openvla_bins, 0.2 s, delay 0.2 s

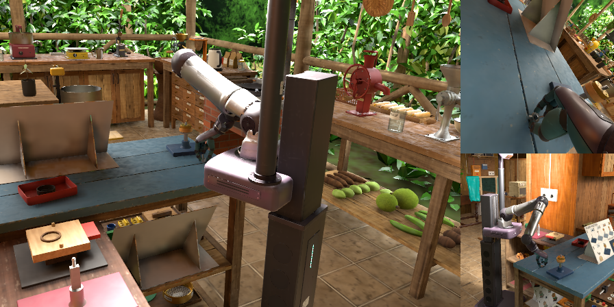R -111 21 1742, -5 94 34, -99 -10 14, 7, tips 15 31 124, 15 63 125, 6 44 72, -10 40 64, -21 39 57. Base. Camera 626, 5 -94 -34

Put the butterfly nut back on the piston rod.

121 95 129 129 110 122 0 128 128 128 128 128 128 128 128 127 128 128 127 128 128 128 128 128 128
